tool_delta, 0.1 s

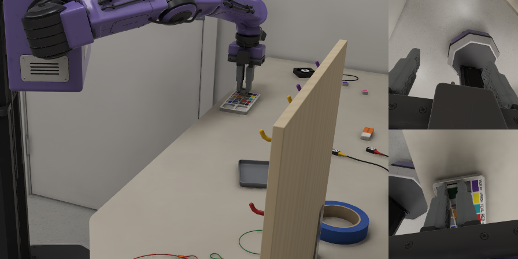R 167 567 1700, 0 100 0, 94 0 -33, 15. L 30 397 1862, 0 100 0, 9 0 -100, 94. Base. Camera 598, 2 38 92, 100 -4 0

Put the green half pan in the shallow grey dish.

R497501473500500500485 L500500500 B500500500
